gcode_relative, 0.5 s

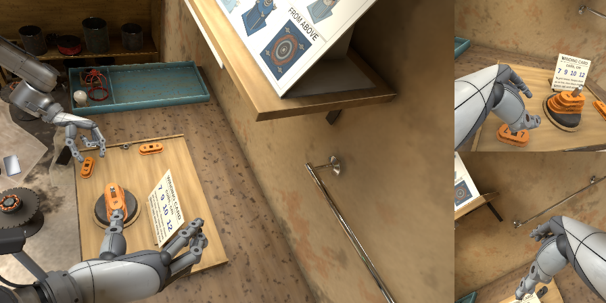R 516 -186 1249, 68 57 -45, 65 -76 2, 104, tips 9 -10 133, 25 112 135, 7 113 135, -11 113 131. L 555 247 910, -16 -75 -64, -98 21 0, 25, tips 14 -22 134, 16 -79 136, 7 -48 77, -11 -44 69. Camera 409 -359 1674, 51 39 -76, 75 -64 18

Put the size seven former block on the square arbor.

T1 G91 G1 X0.0 Y0.7 Z0.1
T2 G91 G1 X2.1 Y67.8 Z-27.7 A0.1 B-0.2 C-4.2 S25.9
T2 M100 (middle) 0.0 0.5 1.3
